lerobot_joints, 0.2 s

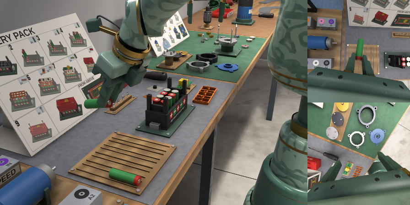R joints 99 43 -117 98 -111 79 -104, 464 -241 204, 0 0 -100, -71 -71 0, 110. L joints 69 95 -101 122 59 -44 55, 357 454 170, 48 0 -88, -5 -100 -3, 20. Torso joints 458. Base. Camera -82 947 467, 50 -76 -42, -84 -55 0
{"right_j1.pos": 98.8, "right_j2.pos": 43.3, "right_j3.pos": -116.8, "right_j4.pos": 97.9, "right_j5.pos": -111.0, "right_j6.pos": 79.2, "right_j7.pos": -104.1, "right_grip.pos": 100, "left_j1.pos": 68.8, "left_j2.pos": 95.3, "left_j3.pos": -100.8, "left_j4.pos": 121.7, "left_j5.pos": 59.5, "left_j6.pos": -43.7, "left_j7.pos": 55.0, "left_grip.pos": 18, "t1.pos": 457.8, "forward.pos": 0.0, "left.pos": 0.0, "turn_left.pos": 0.0}

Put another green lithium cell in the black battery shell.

{"right_j1.pos": 98.8, "right_j2.pos": 43.3, "right_j3.pos": -116.8, "right_j4.pos": 97.9, "right_j5.pos": -111.0, "right_j6.pos": 79.2, "right_j7.pos": -104.1, "right_grip.pos": 100, "left_j1.pos": 72.5, "left_j2.pos": 95.7, "left_j3.pos": -89.4, "left_j4.pos": 122.5, "left_j5.pos": 89.2, "left_j6.pos": -64.0, "left_j7.pos": 40.0, "left_grip.pos": 11, "t1.pos": 457.8, "forward.pos": -0.1, "left.pos": 0.0, "turn_left.pos": 0.0}
